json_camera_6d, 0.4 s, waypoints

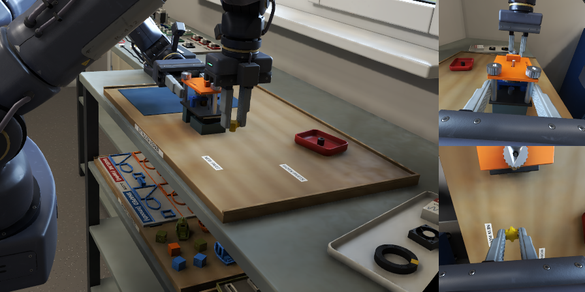R 26 -47 957, -8 92 39, 89 -11 45, 21. L -48 -118 1112, 44 50 -75, -89 11 -45, 65. Camera 405, 8 -92 -39
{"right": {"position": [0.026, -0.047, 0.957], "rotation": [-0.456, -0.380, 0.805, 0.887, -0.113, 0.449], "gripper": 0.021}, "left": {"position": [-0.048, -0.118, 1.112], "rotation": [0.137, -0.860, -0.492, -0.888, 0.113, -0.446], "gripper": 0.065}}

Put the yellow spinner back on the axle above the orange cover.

{"right": {"position": [0.003, -0.138, 0.993], "rotation": [-0.456, -0.380, 0.805, 0.886, -0.111, 0.449], "gripper": 0.000}, "left": {"position": [-0.048, -0.116, 1.112], "rotation": [0.138, -0.858, -0.495, -0.888, 0.115, -0.446], "gripper": 0.055}}
